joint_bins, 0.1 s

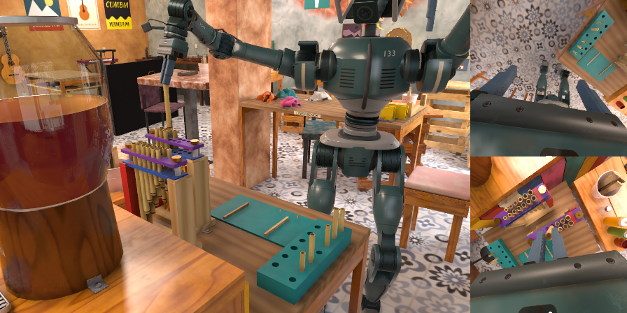R joints 138 72 -118 73 -94 97 37, 462 -587 476, 25 -21 -95, -65 -76 0, 13. L joints 142 15 -124 54 -41 108 -149, 492 162 612, 0 0 -100, 0 -100 0, 110. Torso joints 425. Base. Camera 1423 -69 615, -90 -28 -34, -29 96 -2

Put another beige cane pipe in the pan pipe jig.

126 130 128 131 127 126 129 23 128 128 128 128 128 128 128 255 128 128 128 128
